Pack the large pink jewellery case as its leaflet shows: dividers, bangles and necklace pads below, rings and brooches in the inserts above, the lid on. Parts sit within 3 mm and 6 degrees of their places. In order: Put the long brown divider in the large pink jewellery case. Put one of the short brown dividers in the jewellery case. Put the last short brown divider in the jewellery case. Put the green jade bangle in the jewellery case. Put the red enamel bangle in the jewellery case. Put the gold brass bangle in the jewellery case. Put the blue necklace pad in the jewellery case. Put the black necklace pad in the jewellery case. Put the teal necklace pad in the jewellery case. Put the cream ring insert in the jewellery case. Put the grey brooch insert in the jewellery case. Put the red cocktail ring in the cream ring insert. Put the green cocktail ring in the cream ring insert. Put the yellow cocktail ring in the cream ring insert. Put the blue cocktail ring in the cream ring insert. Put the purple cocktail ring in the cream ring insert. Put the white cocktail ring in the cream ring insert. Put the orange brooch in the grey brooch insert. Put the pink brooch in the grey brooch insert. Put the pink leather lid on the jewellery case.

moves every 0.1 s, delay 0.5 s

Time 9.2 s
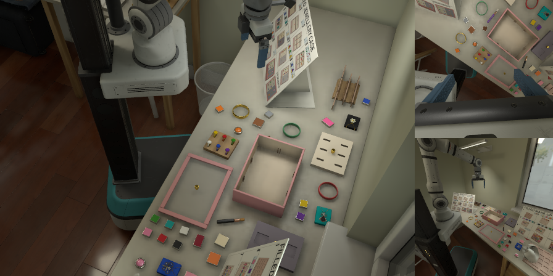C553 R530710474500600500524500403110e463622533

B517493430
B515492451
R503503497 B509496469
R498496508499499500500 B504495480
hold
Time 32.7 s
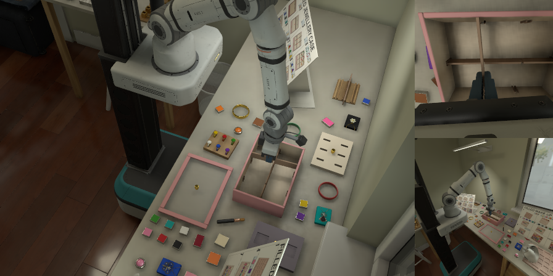C553 R550807454500600500463500407003e527660477

hold
R500501500
R500502500499500501500
R500503499
R500503500
R500503500
R500502500
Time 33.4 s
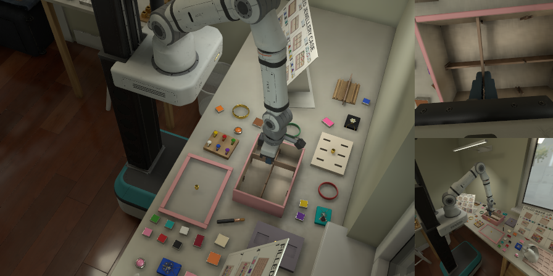C553 R550808454501600500461500408003e528661476

hold
R500500500
hold
hold
hold
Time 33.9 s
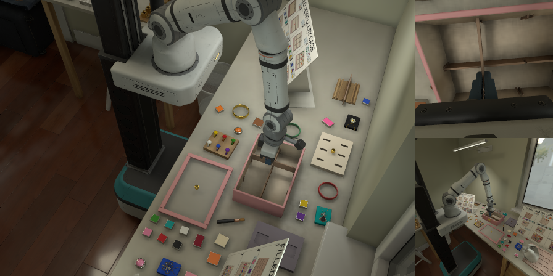C553 R550810454500600499460499408003e529662476

R500503500
R500507500
R500508500
R500506500
R500504500
R500503500
R500502500
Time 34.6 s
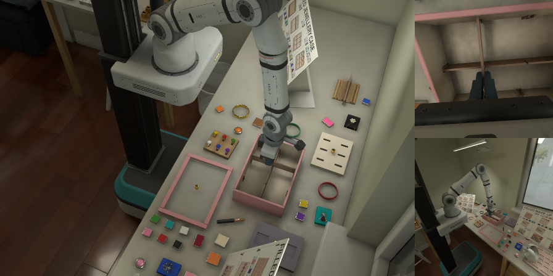C553 R550812454500600499460499408003e529664475

hold
hold
hold
R500502500
R500505500
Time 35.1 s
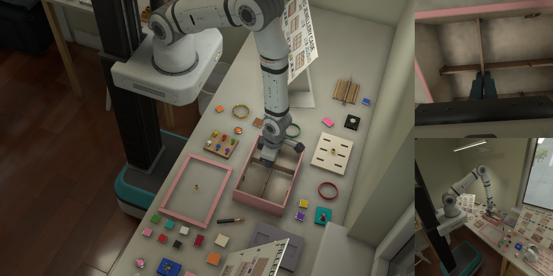C553 R550814454500600499461499408003e530666474

R500506500
R500505500500500500514
R500502500500500500513
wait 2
R500500500
hold
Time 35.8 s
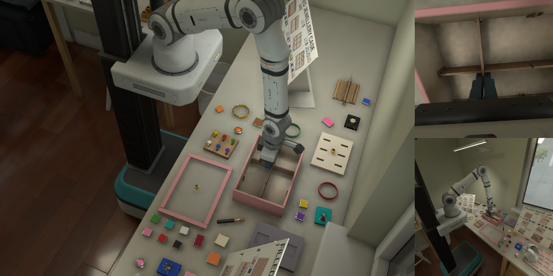C553 R550816454500600499460499408003e531667473

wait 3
R499492500
R499482500
R500466500
R501453500
R501447501500501500500
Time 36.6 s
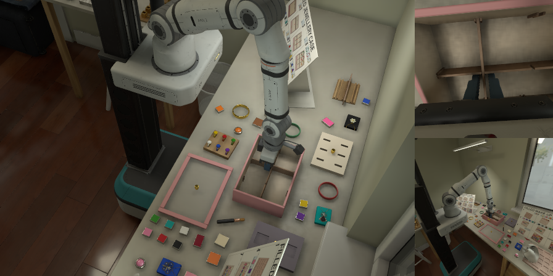C553 R550816454500600499460499408016e531667473

R505449503500503500506
R522459510500509500500
R539471518500515500500
R551483523500519501500
R556491525501520500500
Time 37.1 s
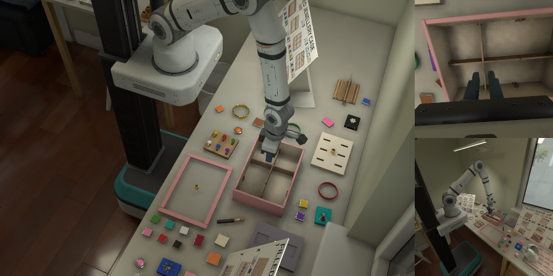C553 R551797454500600498460499408016e523653481

R558497526501520500500
R558500527500520500500
R557500529500521499500
R555500532500521499500
R551500537500521499500
